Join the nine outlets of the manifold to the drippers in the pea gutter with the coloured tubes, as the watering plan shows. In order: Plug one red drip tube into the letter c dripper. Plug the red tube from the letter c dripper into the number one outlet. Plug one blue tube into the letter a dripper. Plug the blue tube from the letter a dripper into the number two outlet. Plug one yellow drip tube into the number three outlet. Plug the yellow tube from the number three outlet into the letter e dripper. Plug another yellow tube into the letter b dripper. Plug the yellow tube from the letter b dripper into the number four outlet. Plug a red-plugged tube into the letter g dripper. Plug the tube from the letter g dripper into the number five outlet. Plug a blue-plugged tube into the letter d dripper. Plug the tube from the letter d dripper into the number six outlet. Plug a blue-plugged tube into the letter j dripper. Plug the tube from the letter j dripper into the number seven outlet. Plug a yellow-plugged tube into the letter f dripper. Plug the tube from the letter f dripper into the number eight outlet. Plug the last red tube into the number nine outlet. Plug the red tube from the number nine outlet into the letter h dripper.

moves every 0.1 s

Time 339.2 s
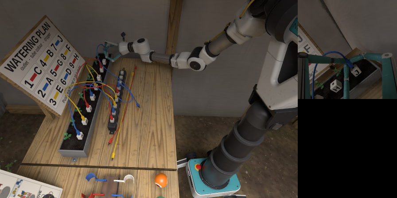C549 R423669501406526521533587536009t500490665i512507669m491502667e565638435

hold
hold
hold
hold
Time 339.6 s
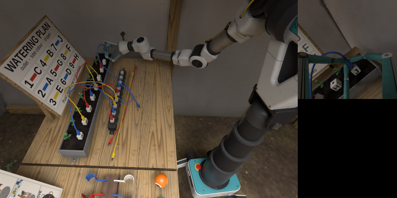C549 R423669500407529521535587536009t500490665i513507669m491502667e567637437

hold
R502500498t500504499i491495494m505501497
R502502498t500507497i487493492m509498495
R502504498t500509496i484491490m511497493
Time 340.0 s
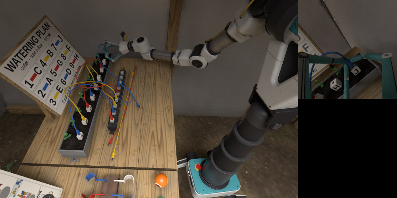C549 R423670500407529521535587536008t500491665i512507669m492501666e567637437

R503506498m511497493
R503507498i484491490
R503509499
R503510499
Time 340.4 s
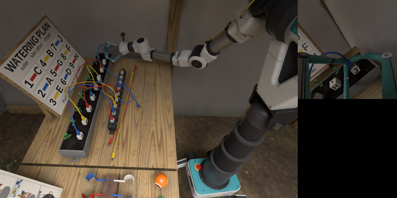C549 R423670500406529521535587536007t500491665i512506669m493500666e566637436

R504510499
R503508498
R502506498
R501506498
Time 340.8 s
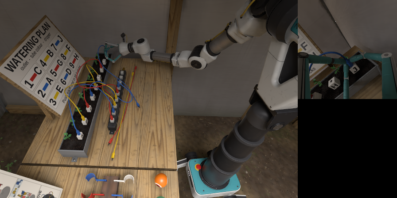C549 R423672500407529521535587536007t500491665i513506668m493500666e565637436

R500506499
hold
R502506500
hold
R502506499
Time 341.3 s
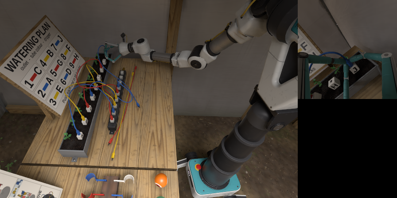C549 R423672500407529521535587536007t500491665i513506668m493500666e564637436

hold
hold
R502501499
R502497499t500507497i487494493m507499496
R502496499t500502499i495498498m503500499
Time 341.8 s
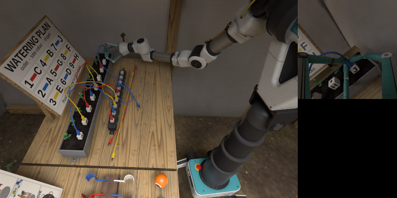C549 R423671500407529521535586536007t500491664i512506669m493500666e565637436

R502495499t500499500i501500500m499500500
R502494499t500498500i501500500
R501492499t500498500i501500499m498501499
Rt500497500i501501499
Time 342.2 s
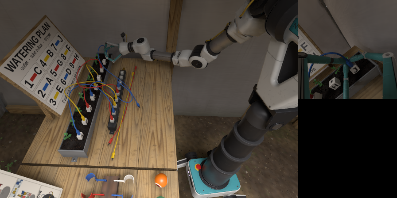C549 R423671500407529521535587536012t500488665i514507669m491500666e566637437

Rt500494501i504502499m494505500
Rt500490502i505503499m490509501
Rt500494502i502502499m493508501
Rm497504501
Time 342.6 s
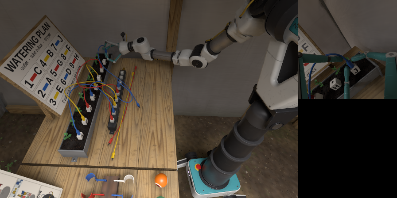C549 R423670500407529521535587536028t500479667i518510667m482509667e567637437

Rt500501501m500501501
R502497498
R504497498
R507496498
R511493497
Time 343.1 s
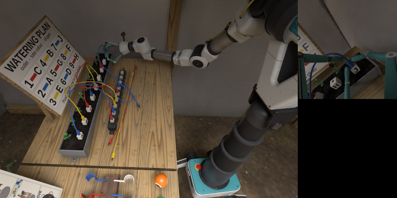C549 R424670500407529521535587536027t500480667i518510667m483509667e568637438

R515490496
R517484496
R517477496e524498517
R513466497e523492524
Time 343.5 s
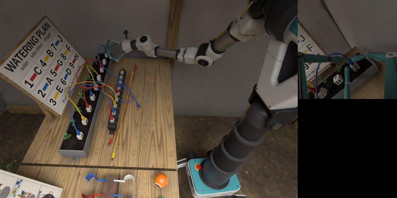C549 R429665499407529521535587536027t500480667i518510667m483509667e575637441

R510456497t500502500i498499500m502500500e521488528
R508445496t500502499i497499499m503499499e518485529
R509437495500499500500t500501500i498499500m502500500e515486525
R514436490498496498500e515486523
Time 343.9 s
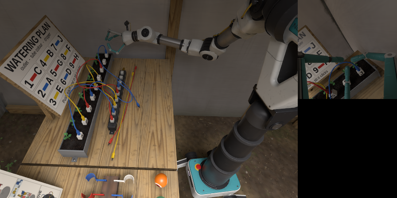C549 R431649498407529521535587536023t500482667i515509667m485509667e582634449

R520441484496492495500e516484524
R529460473492486490500
R537478463489479486500
R543494454487474482500
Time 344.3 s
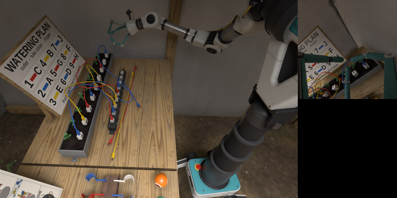C549 R439638489408540505539586534023t500482667i515509667m485509667e589629457

R545502451487472480500
R546508450489471478500e509474526
R545514450491471477500
R545519451494471475500
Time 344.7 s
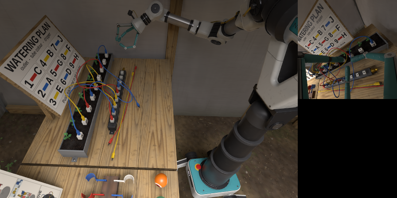C549 R454643472423558474547580537023t500482667i515509667m485509667e594621466

R544522452496472474500
R542524453498475473500
R539526453498481473500
R532527453498496472500
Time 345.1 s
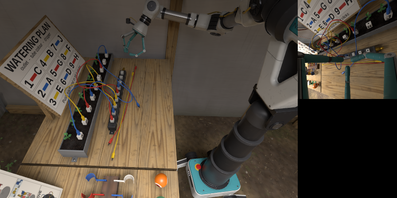C549 R468652456451575456558566548023t500482667i515509667m485509667e592612473

R524528452498511472500e489489507
R518528452499524471500e488495503
R514529451500531472500e483499499
R511528452501535472500e477502496
